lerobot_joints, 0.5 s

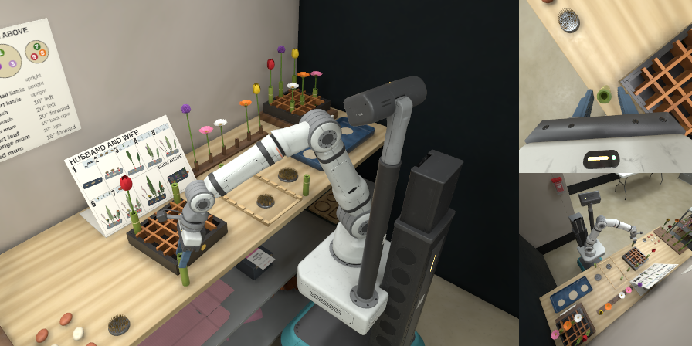R joints -62 19 97 0 44 2, 338 524 115, 17 30 -94, 87 -50 -1, 44. Torso joints 296. Base. Camera -425 988 1034, 56 -59 -58, -74 -67 -2
{"j1.pos": -62.2, "j2.pos": 19.1, "j3.pos": 96.8, "j4.pos": -0.5, "j5.pos": 43.9, "j6.pos": 2.2, "grip.pos": 40, "t1.pos": 296.2, "forward.pos": 0.0, "left.pos": 0.0, "turn_left.pos": 0.0}

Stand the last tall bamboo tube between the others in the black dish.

{"j1.pos": -62.2, "j2.pos": 19.3, "j3.pos": 97.0, "j4.pos": -0.5, "j5.pos": 43.4, "j6.pos": 2.3, "grip.pos": 5, "t1.pos": 296.2, "forward.pos": 0.1, "left.pos": 0.0, "turn_left.pos": 0.0}
